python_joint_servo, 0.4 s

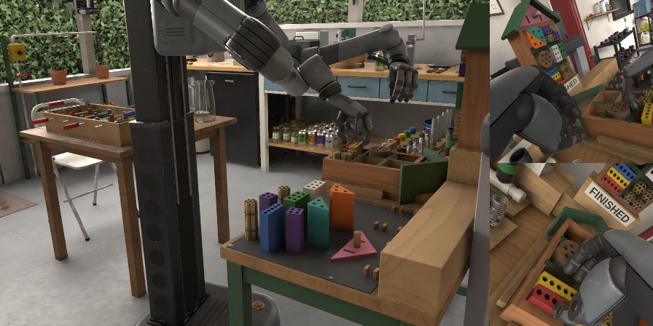R joints 57 31 -94 107 17 -85 117, 486 28 115, 4 3 -100, 97 -23 3, 40, tips 17 16 123, 26 73 125, 6 72 125, -13 40 65. L joints 18 33 0 89 93 -78 -44, 570 204 210, -7 -53 -85, -52 74 -42, 10, tips 17 -34 123, 25 -60 124, 6 -60 125, -14 -60 121. Torso joints 785. Base. Camera 702 -1224 441, -38 88 -29, 92 39 -3
right.servo_j([0.991, 0.535, -1.634, 1.861, 0.296, -1.488, 2.037])
right.gripper.move(0.040)
right.move_thumb(0.017, 0.016, 0.123)
right.move_index(0.026, 0.073, 0.125)
right.move_middle(0.006, 0.072, 0.125)
right.move_ring(-0.013, 0.040, 0.065)
left.servo_j([0.317, 0.576, -0.004, 1.550, 1.623, -1.367, -0.775])
left.gripper.move(0.010)
left.move_thumb(0.017, -0.034, 0.123)
left.move_index(0.025, -0.060, 0.124)
left.move_middle(0.006, -0.060, 0.125)
left.move_ring(-0.014, -0.060, 0.121)
torso.move(0.785)
base.move(0.000, 0.000, 0.000)

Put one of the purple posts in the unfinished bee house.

right.servo_j([0.993, 0.539, -1.631, 1.867, 0.298, -1.492, 2.035])
right.gripper.move(0.036)
right.move_thumb(0.017, 0.020, 0.123)
right.move_index(0.026, 0.073, 0.124)
right.move_middle(0.006, 0.073, 0.125)
right.move_ring(-0.013, 0.040, 0.066)
left.move_thumb(0.016, -0.034, 0.124)
left.move_index(0.024, -0.060, 0.125)
